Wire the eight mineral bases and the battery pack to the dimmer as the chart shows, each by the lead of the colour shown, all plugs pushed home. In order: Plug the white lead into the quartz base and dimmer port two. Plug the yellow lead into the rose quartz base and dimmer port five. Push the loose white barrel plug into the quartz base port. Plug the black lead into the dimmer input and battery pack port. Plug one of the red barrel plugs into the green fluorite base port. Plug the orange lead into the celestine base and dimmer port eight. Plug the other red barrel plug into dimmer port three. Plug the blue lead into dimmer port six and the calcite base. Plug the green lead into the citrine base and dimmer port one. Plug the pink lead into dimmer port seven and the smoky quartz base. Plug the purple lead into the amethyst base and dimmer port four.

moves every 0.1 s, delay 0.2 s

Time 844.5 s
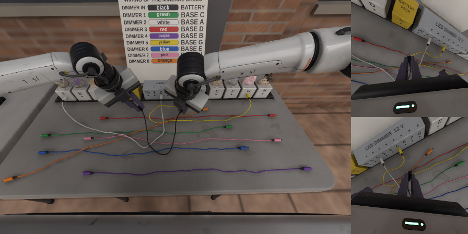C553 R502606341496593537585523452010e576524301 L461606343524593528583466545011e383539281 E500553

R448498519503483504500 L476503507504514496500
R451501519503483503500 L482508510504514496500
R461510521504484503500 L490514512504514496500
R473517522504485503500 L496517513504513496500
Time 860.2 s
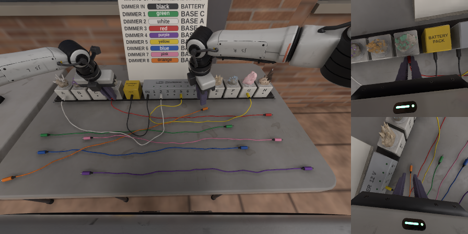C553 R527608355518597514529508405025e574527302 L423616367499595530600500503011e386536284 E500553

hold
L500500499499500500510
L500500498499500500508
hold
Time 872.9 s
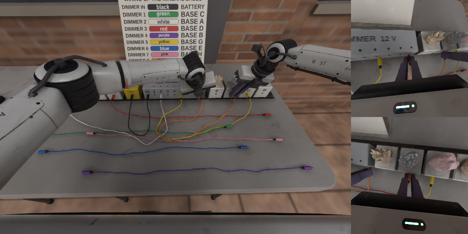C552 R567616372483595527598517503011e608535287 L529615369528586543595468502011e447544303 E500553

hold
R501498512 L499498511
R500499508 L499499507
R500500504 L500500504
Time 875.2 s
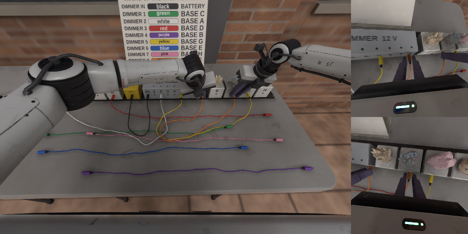C553 R568614370483594529599517502019e610534284 L529613368527585545595468503019e445543303 E500553

R502488492499511499500e502487498 L488470477497488501500e492476502
R502488493498513499500 L476478478496486501500e484480500
R501488494498514499500 L463488480496485501500
R501490493499514499500 L453497481495485501500
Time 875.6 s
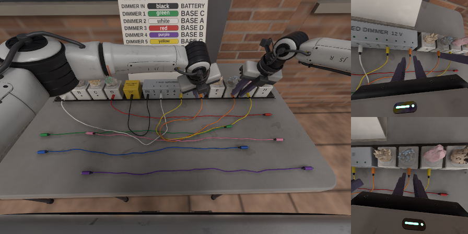C553 R569608366488595530598516489026e613530281 L524601358520586546593468518026e440534304 E500553

R502490493499513498500 L449500481495485501500
R502489493498513498500 L447502481496485502500
R502489493498514499500 L447502481496485502500
R503490494499514499500 L447502481495485501500
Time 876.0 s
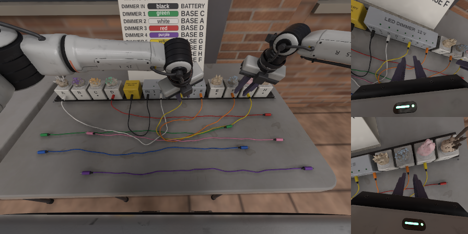C553 R570603363497595530594514468026e613525281 L504599350509589545587471540026e427530303 E500553

R505493494499514499500 L447502481495484501500e466495489
R507496494498514499500 L447503481495484502500e469495488
R510499494498514498500 L448502480495485502500e466496485
R512501494499514498500 L447502480495485502500
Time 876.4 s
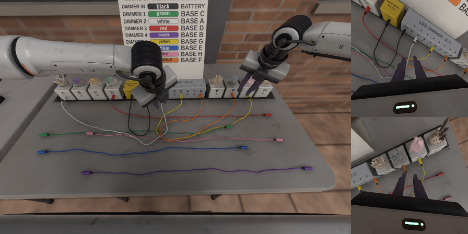C553 R572599360504596528585512448026e612523281 L481599342498591540576475560026e411528299 E500553

R513501494499513499500 L447502480496484502500
R514501495499513499500 L448503480496484501500
R513502495499514499500 L448502480495485501500
R513502494498514498500 L447502480495485502500
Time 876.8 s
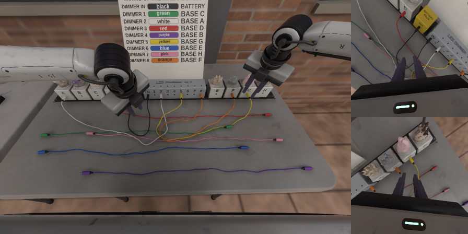C553 R576599358511596525574509433026e612522281 L461600334489593535562479575026e396528291 E500553

R513502494498514498500 L448502480496485502500e471497472
R513502494499514499500 L449502480496485501500
R513501494499514499500 L449500480496485501500
R513501494499514498500e498497502 L449501480495485501500
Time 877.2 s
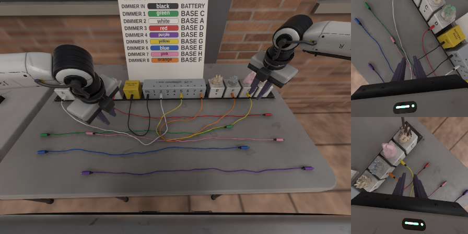C553 R583600355518596520556506417026e612521281 L435600324480595525541485590026e381527279 E500553

R512502494498513498500e497495502 L449501480495485502500
R512502494498513499500e498499502 L449501480496485502500
R513502494499514499500e499500501 L450501480496485501500
R513502494499514498500e499501501 L450501480496485501500
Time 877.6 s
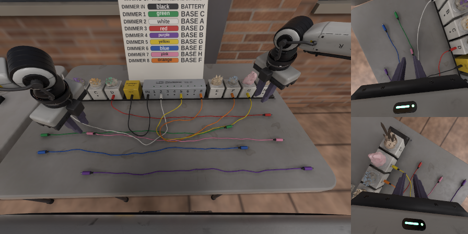C553 R588601353524596513538503407026e612521281 L412601315475596513520492598026e370529264 E500553

R512502494499514498500 L450501480496485502500
R511503494499513499500 L454502481497486502500
R510505495499511499500 L459505483497488502500
R507510497499508499500 L471510488497491501500
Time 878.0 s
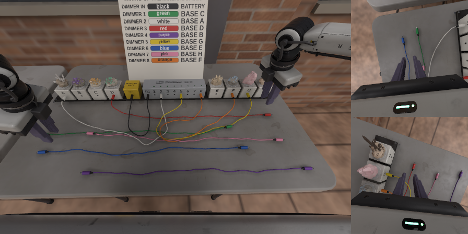C553 R594602350528596506517502401026e611522282 L390602307472596502497497600026e363531248 E500553

R504514498499505500500 L484513494498495501500
R502513499 L493512498
R501509500 L498509499
R500505500 L500505500
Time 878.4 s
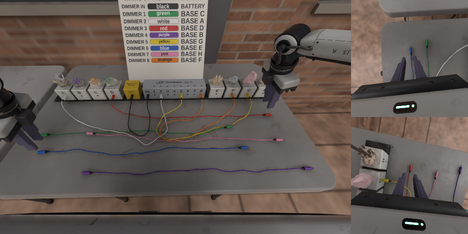C553 R596606348529596502506500400026e611523282 L379606302471596495486501599026e362533241 E500553

hold
hold
hold
R503503500
R507508500500501499500
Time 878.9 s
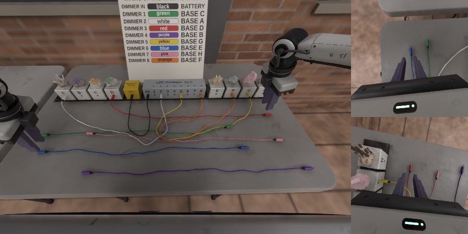C553 R597608348529596502506500400026e611525283 L379608302471595495486501599026e362533241 E500553

R513514500500502499500
R516519500500502500500
R515523500500502500500
R511524500501502499500
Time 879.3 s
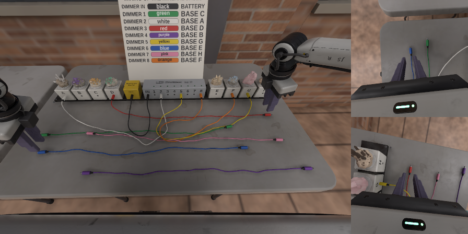C553 R600612348530596501505500400026e611526283 L379608302471595495486500599026e362533241 E500553

R506521500501502499500
R503516500
R502510500
R501505500
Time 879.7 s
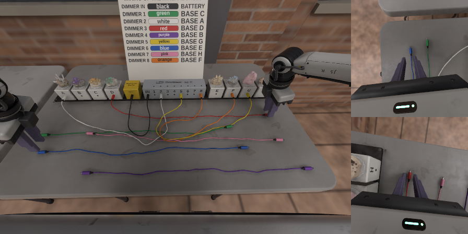C553 R605622348530595501501500400026e611531283 L379608302471595495486500599026e362533241 E500553

hold
hold
R500500500500500500474
hold
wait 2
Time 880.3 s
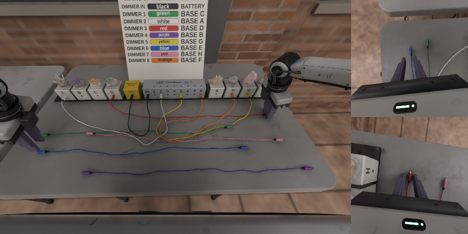C553 R605624348530595501501501400026e611532283 L379608302471595495486500599026e362533241 E500553

hold
hold
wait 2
R500495500
R498488501500499500500
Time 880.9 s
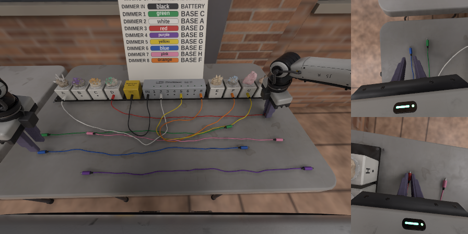C553 R605624348530595501501501400011e611532283 L379608302471595495486500599026e362533241 E500553

R494476501500495500500
R488467501499490500500e503481495
R478465502499486500500
R467469503500483500500
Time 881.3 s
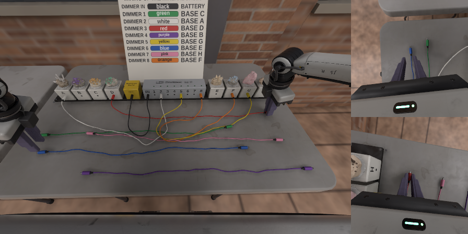C553 R604619349530595502505501400011e612530282 L379608302471595495486501599026e362533241 E500553

R457480504500482500500
R450491503499481500500
R445497502499481500500
R444498502500481501500e480495515
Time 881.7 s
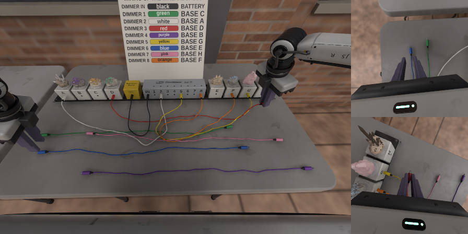C553 R590606350529595509529501404011e610523283 L379608302471595495486500599026e362533241 E500553

R444499501500481501500e478495515
R444499501500481501500e477498515
R443499501500481501500e475499515
R443499501500481501500e472498515
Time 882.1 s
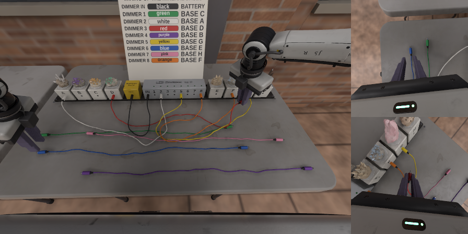C553 R569605351526595516553500415011e601521289 L379608302471595495486501599026e362533241 E500553

R444499500500481500500
R444499500500482500500
R443499501500482501500
R443499501500481501500
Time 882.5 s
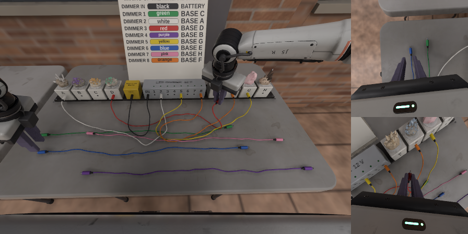C553 R541604351519595523577500437011e589520296 L379608302471595495486501599026e362533241 E500553

R444499500501481501500
R444499500501481501500
R445500501500481500500
R447502502500481500500
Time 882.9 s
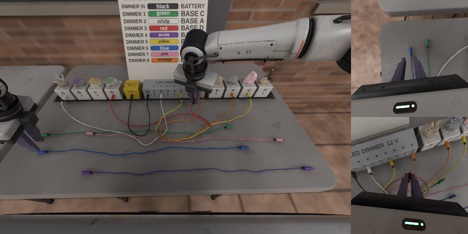C553 R516604351512595527592500461011e574522301 L379608302471595495486500599026e362533241 E500553

R458510507501482501500
R471517513501483501500
R485519514500487501500
R495515512500492501500
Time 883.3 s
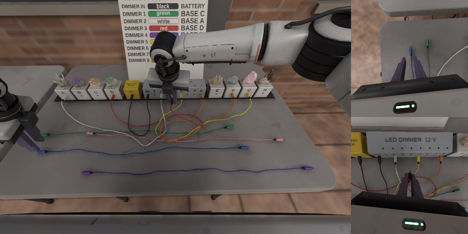C553 R494606352504596529599499489011e558525303 L379608302471595495486500599026e362533241 E500553

R500508507501496501500
hold
hold
hold
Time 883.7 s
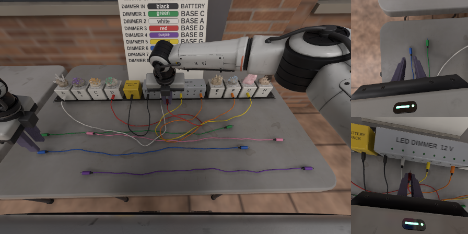C553 R489612357499596530600500503011e555531303 L379608302471595495486500599026e362533241 E500553

hold
hold
R500502504
R500504508
R500506513
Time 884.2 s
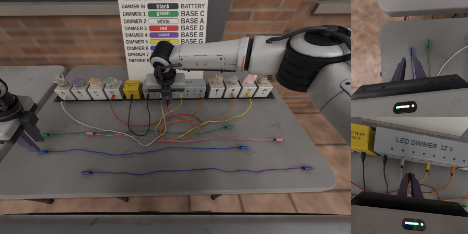C553 R490612358499595530600501503011e555530304 L379608302471595495486500599026e362533241 E500553

R500507517
R499506517
R499503515
R499501513
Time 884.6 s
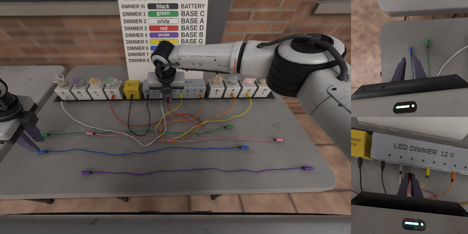C553 R490615364499596529600500503011e552533303 L379608302471595495486500599026e362533241 E500553

R500500513501501499500
R500498514
R501498516502500500500
R501498517
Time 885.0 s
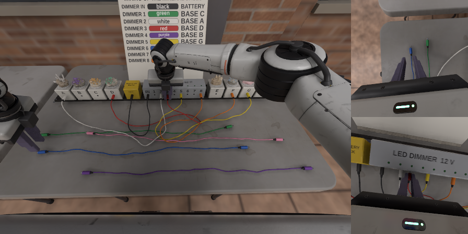C553 R489615368500596528600500502011e547536303 L379608302471595496486500599026e361533241 E500553

R501498514
hold
R501498513
R501499509
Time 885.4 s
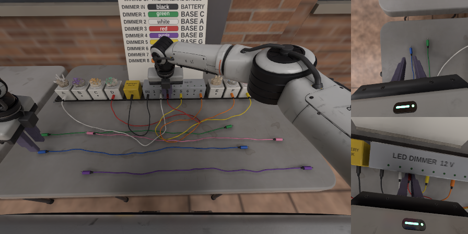C552 R489615370500596527600500503011e544537303 L379608302471595496486500599026e361533242 E500553

R501500505
R501500502
R501500499
hold
